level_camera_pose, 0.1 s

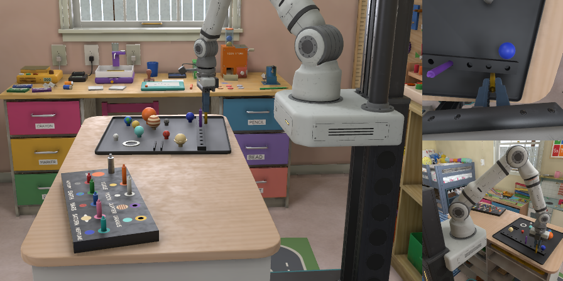R -17 489 1966, 0 100 0, -21 0 98, 10. Base. Camera 553, 0 30 95, 100 -1 0
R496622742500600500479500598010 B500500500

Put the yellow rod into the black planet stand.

R496622742500600500479500598000
